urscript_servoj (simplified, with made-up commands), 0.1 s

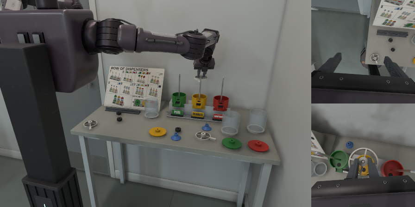R joints 70 65 -65 61 -60 3 67, 648 -500 1139, 54 15 -83, 26 -96 0, 22. L joints 129 32 -130 82 -78 34 132, 559 247 1259, 0 0 -100, 0 -100 0, 110. Torso joints 913. Base. Camera -627 -586 1491, 88 26 -39, 28 -96 -2
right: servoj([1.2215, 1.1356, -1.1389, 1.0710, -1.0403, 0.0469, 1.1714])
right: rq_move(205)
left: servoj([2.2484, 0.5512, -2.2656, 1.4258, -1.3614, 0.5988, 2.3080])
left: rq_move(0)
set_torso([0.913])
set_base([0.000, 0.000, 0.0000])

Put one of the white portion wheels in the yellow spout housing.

right: servoj([1.2082, 1.1316, -1.1399, 1.0656, -1.0259, 0.0493, 1.1680])
right: rq_move(254)
set_base([0.000, 0.000, 0.0003])
